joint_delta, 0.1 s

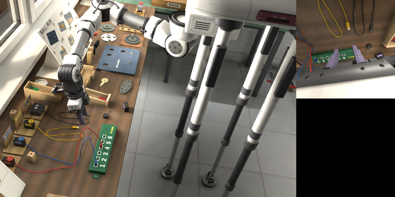R joints 21 99 -106 110 -75 75 -101, 589 233 831, -21 -4 -98, 8 -100 2, 42. Torso joints 635. Base. Camera 333 1145 1764, 0 -76 -65, -99 -10 12

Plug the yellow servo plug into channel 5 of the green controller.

R470429491304612614319504 B500500500
